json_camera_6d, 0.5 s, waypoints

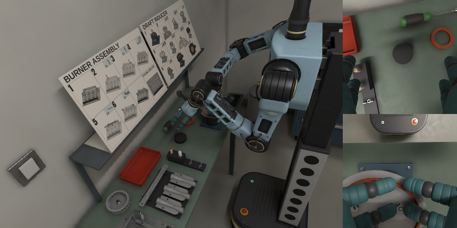R 248 5 1221, 20 79 58, -45 60 -66, 7, tips 19 -11 109, 19 11 109, -19 12 109, -19 -12 109. L 62 18 1082, -26 51 82, 65 -54 54, 112, tips 19 66 131, 19 -66 131, -19 -66 131, -19 66 132. Base. Camera 876, -13 -78 -62
{"right": {"position": [0.248, 0.005, 1.221], "rotation": [0.867, 0.131, -0.480, -0.455, 0.600, -0.658], "gripper": 0.007, "thumb": [0.019, -0.011, 0.109], "index": [0.019, 0.011, 0.109], "middle": [-0.019, 0.012, 0.109], "ring": [-0.019, -0.012, 0.109]}, "left": {"position": [0.062, 0.018, 1.082], "rotation": [-0.718, -0.671, 0.187, 0.646, -0.541, 0.539], "gripper": 0.112, "thumb": [0.019, 0.066, 0.131], "index": [0.019, -0.066, 0.131], "middle": [-0.019, -0.066, 0.131], "ring": [-0.019, 0.066, 0.132]}, "base": [0.000, 0.000, 0.000]}

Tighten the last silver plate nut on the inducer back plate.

{"right": {"position": [0.246, 0.005, 1.220], "rotation": [0.854, 0.151, -0.497, -0.480, 0.596, -0.644], "gripper": 0.000, "thumb": [0.019, -0.006, 0.109], "index": [0.019, 0.006, 0.109], "middle": [-0.019, 0.007, 0.109], "ring": [-0.019, -0.007, 0.109]}, "left": {"position": [0.062, 0.018, 1.082], "rotation": [-0.718, -0.671, 0.187, 0.646, -0.540, 0.539], "gripper": 0.112, "thumb": [0.019, 0.066, 0.131], "index": [0.019, -0.066, 0.131], "middle": [-0.019, -0.066, 0.131], "ring": [-0.019, 0.066, 0.131]}, "base": [0.000, 0.000, 0.000]}
